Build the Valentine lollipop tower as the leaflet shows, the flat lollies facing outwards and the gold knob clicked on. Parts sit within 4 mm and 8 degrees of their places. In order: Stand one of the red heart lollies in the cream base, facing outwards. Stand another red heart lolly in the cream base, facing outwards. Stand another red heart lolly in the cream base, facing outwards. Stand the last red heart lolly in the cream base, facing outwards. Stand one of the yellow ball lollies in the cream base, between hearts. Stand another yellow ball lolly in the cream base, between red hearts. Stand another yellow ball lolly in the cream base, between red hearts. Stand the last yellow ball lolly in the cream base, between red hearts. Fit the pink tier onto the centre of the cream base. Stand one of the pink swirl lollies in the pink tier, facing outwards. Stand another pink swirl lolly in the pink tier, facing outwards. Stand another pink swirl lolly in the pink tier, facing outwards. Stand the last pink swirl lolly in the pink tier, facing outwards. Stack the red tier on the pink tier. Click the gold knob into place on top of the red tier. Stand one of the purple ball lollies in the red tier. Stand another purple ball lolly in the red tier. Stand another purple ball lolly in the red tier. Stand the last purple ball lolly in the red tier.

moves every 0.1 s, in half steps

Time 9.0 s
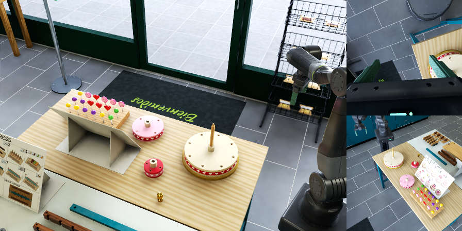C541 R641754576500600500437500422110e642667488

R499498497
R499492497
R498480499e500482500
R499464497e500464500
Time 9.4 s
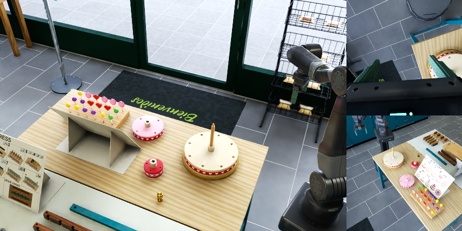C541 R641751576500600500437500422110e642666488

R499452497e500456500
R499452497e501458498
R499458497e500460500
R499472497e500462504
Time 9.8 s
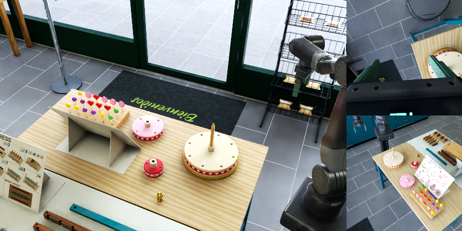C541 R641741576500600500437500422110e642657487

R501488498
hold
hold
hold
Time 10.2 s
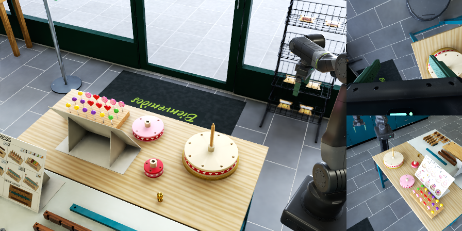C541 R641741576500600500437500422110e642654488

hold
B500499500
B500493502
B500484506
B500473510
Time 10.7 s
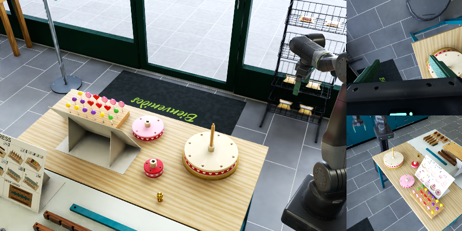C541 R641741577500600500438500422110e644654490

B500463513
B500455516
B500448519
B500441521
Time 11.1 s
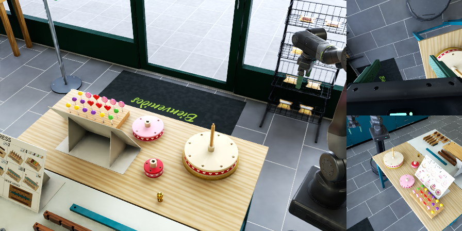C541 R648741592500600500442500419110e654654504

B500436522
B500434523
B501433524
B501432524
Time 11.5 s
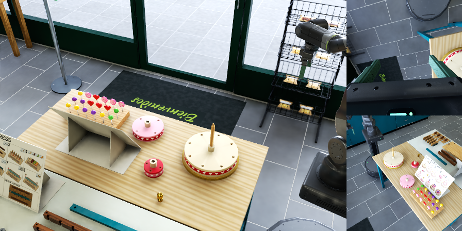C541 R656741613500600500448500415110e668654526

B501434524
B500438523
R498498496 B500443520
B500449518
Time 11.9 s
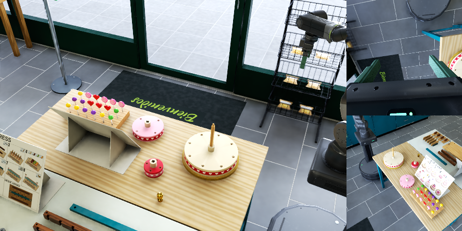C541 R662741634500600500454500411110e680654548

B500457516
B500465512
B500475509
B500485505
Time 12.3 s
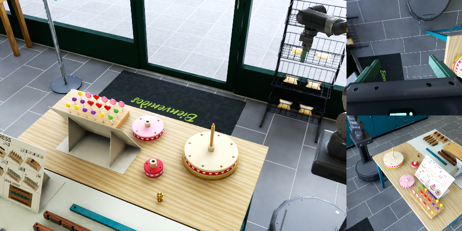C541 R665741647500600500457500410110e686654561

B500494503
B500497504
B500494510
B500488518
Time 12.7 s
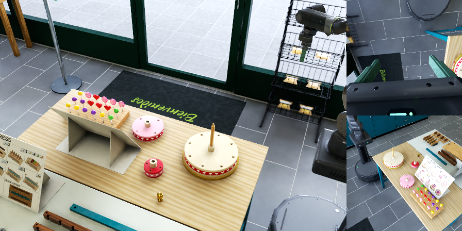C541 R663741648500600500459500409110e686654563

B500482525
B500477531
B501473537
B501470543
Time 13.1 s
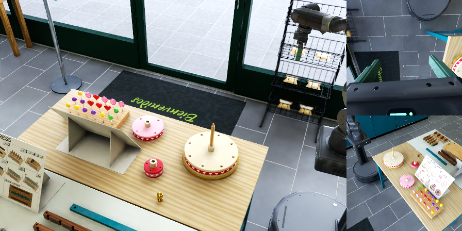C541 R657741652500600500467500406110e688654569

B502466549
B502462555
B502458560
B502454564
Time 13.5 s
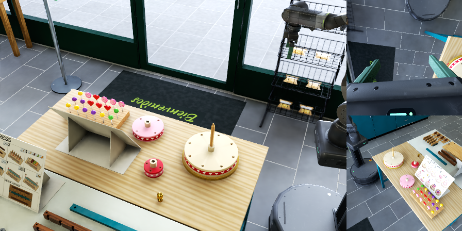C541 R644741657500600500483500401110e688654580

B503451568
B504449573
B504447576
B504445579
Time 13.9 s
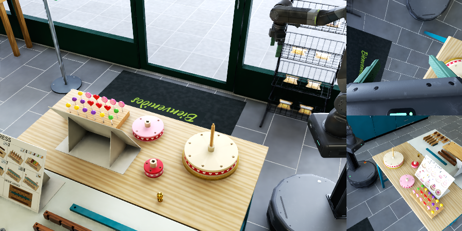C541 R627741661500600500505500400110e686654595

B504443581
B505442583
B505441584
B505441585
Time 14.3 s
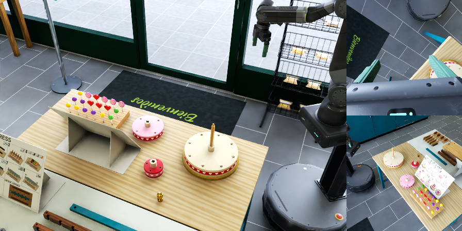C541 R608741660500600500526500403110e679654611

B504441585
B504441584
B504441583
B505442582
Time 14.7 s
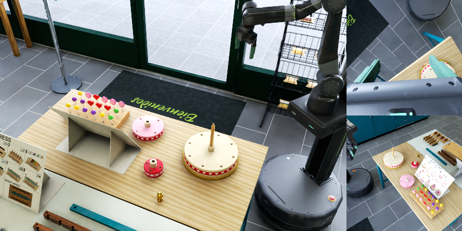C541 R585741654500600500553500415110e668654625

B504444580
B504446577
B504448574
B503451570
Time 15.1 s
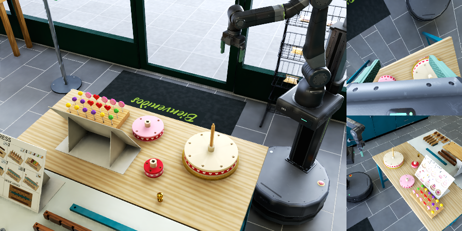C541 R568741644500600500571500430110e656654636

B503454566
B502457562
B502460557
B502464551
